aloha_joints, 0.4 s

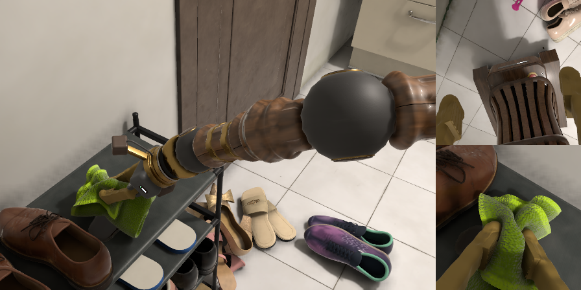R joints 88 4 -44 67 -27 30 -109, 621 -541 600, 70 -32 -64, -42 -91 0, 16. L joints 118 -11 36 90 -45 -39 65, 430 -17 660, -1 0 -100, 0 -100 0, 100. Torso joints 201. Camera 569 50 1203, -18 -74 -65, -98 20 4
[2.052, -0.196, 0.622, 1.571, -0.792, -0.682, 1.139, 1.00, 1.531, 0.072, -0.769, 1.165, -0.470, 0.527, -1.896, 0.16, 0.201]

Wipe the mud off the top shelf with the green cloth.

[2.051, -0.196, 0.622, 1.571, -0.793, -0.683, 1.139, 1.00, 1.511, 0.076, -0.757, 1.121, -0.481, 0.503, -1.885, 0.08, 0.201]
